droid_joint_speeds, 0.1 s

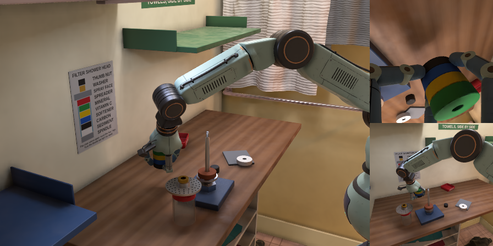R joints -36 45 65 -33 63 97, 560 301 93, 28 -29 -91, 65 -65 40, 45, tips 0 -18 133, 33 17 147, -33 17 147. Torso joints 229. Base. Camera 8 1182 599, 45 -83 -34, -88 -47 -1

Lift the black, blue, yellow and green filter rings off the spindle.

[0.06, 0.36, -0.25, 0.02, -0.04, 0.23, 0.78, 0.000, 0.000, 0.000, 0.000, 0.000, 0.000, 0.000, 0.000, 0.000, 0.000, 0.000, 0.000, 0.00]
